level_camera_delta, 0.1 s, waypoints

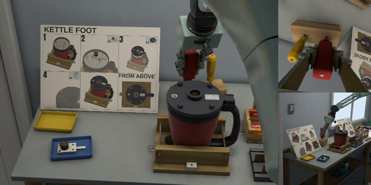R 162 849 1288, -7 91 40, -99 0 -17, 41. Camera 1007, -1 59 80, 100 1 0

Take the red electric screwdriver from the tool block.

R500448499500500500490
